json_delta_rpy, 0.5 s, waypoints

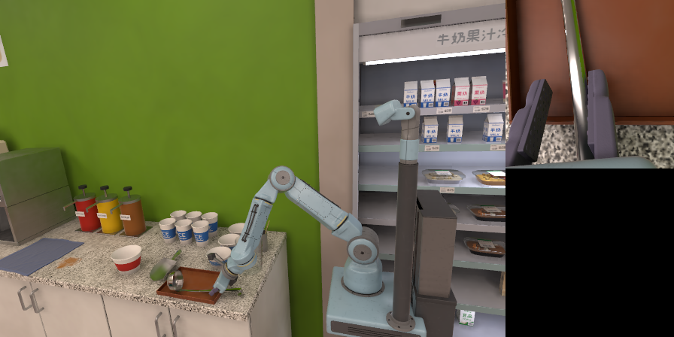R 612 210 27, 67 7 -74, 12 -99 1, 32. Base. Camera 76 1154 777, 33 -91 -25, -95 -32 -8

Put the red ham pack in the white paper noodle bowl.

{"arm": {"position": {"x": -0.4, "y": 0.2, "z": 73.7}}}
